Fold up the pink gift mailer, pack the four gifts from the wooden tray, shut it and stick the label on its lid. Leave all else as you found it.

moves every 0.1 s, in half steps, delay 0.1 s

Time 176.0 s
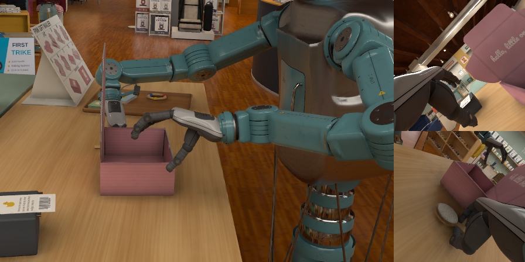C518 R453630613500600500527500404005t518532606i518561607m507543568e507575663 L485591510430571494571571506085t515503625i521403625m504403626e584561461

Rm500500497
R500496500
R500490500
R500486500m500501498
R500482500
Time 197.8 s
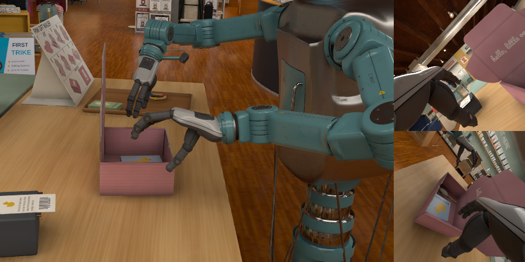C518 R467597608482598501478497403090t515494624i521599626m504600626e511557692 L485591510430571494571571506085t515503625i521403625m504403626e585560461

R482500607497534497500t500485493i500514493m500514494
R480504605497536497500i500507495
R480506600497536495500
R477508595497536495500
R472508590497538497500
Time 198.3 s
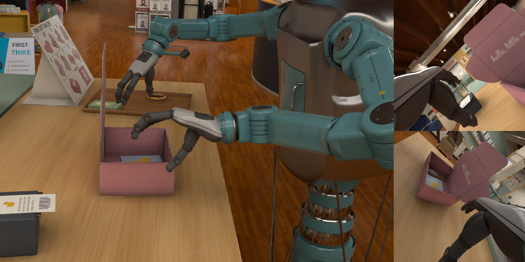C518 R463598636486599503447495415096t515477618i521614619m504616620e525554710 L485591510430571494571571506085t515503625i521403625m504403626e585560461

R471510585499538498500t500500499
R471512581499536498500t500501500
R468512576497536497500
R468514574497536497500
R467516572497538497500
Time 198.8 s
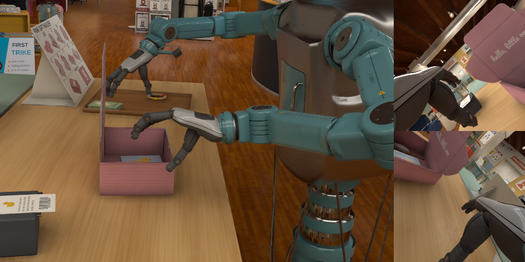C518 R455601658490599504421495439096t515478617i521615618m504616619e534552716 L485591510430571494571571506085t515503625i521403625m504403626e584560461

R467514572497538497500e503494503
R467514572497536497500e501494502
R467514572499536498500
R468516570499536498500
R468516570497536497500
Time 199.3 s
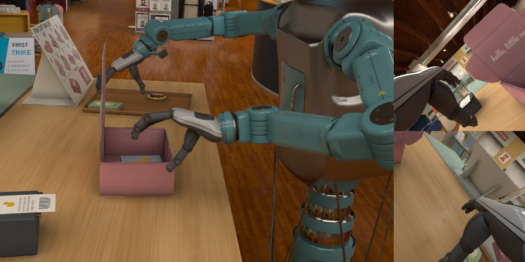C518 R446605678495600503405496469096t515478617i521615618m504616619e535551717 L485591511430571494571570506085t515503625i521403625m504403626e584561461

R467516572497538497500
R465514571497538497500
R466514569497536497500
R468514570499536498500
R468514570499536498500
